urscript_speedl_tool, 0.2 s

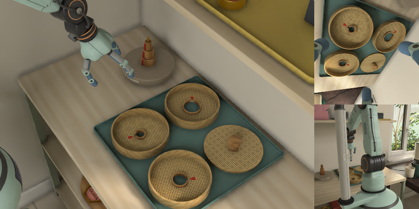R -123 833 924, 38 92 12, 84 -40 38, 113, tips 0 -70 147, 53 31 147, -53 31 147. Base. Camera 1122, 0 73 68, 100 0 0

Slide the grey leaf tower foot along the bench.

speedl(in_tool([0.147, 0.038, 0.201, 0.66, 0.01, -1.27]), a=5)
rq_move(89)
set_thumb([0.000, 0.025, 0.001])
set_index([-0.033, -0.018, 0.000])
set_middle([0.034, -0.018, 0.000])
set_base([0.000, 0.000, 0.00])
